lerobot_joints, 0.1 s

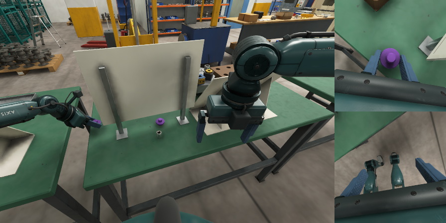R joints 115 44 -104 122 108 -84 75, 360 -145 208, 0 1 -100, 0 -100 -1, 110. L joints 85 59 -108 77 -65 37 -37, 585 332 39, 42 -39 -82, -67 -75 1, 42. Torso joints 388. Base. Head 0 40. Camera 114 0 506, 76 0 -65, 0 -100 0
{"right_j1.pos": 115.4, "right_j2.pos": 44.0, "right_j3.pos": -103.7, "right_j4.pos": 122.4, "right_j5.pos": 107.7, "right_j6.pos": -83.9, "right_j7.pos": 75.3, "right_grip.pos": 100, "left_j1.pos": 85.1, "left_j2.pos": 58.5, "left_j3.pos": -107.9, "left_j4.pos": 77.4, "left_j5.pos": -65.3, "left_j6.pos": 37.3, "left_j7.pos": -36.9, "left_grip.pos": 38, "t1.pos": 388.4, "forward.pos": 0.0, "left.pos": 0.0, "turn_left.pos": 0.0, "pan.pos": 0.0, "tilt.pos": 40.2}

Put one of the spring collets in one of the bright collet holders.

{"right_j1.pos": 115.5, "right_j2.pos": 44.0, "right_j3.pos": -103.7, "right_j4.pos": 122.5, "right_j5.pos": 107.7, "right_j6.pos": -83.9, "right_j7.pos": 75.4, "right_grip.pos": 100, "left_j1.pos": 84.0, "left_j2.pos": 56.0, "left_j3.pos": -106.4, "left_j4.pos": 72.9, "left_j5.pos": -63.5, "left_j6.pos": 38.4, "left_j7.pos": -39.4, "left_grip.pos": 29, "t1.pos": 388.4, "forward.pos": 0.0, "left.pos": 0.0, "turn_left.pos": 0.0, "pan.pos": 0.0, "tilt.pos": 40.1}
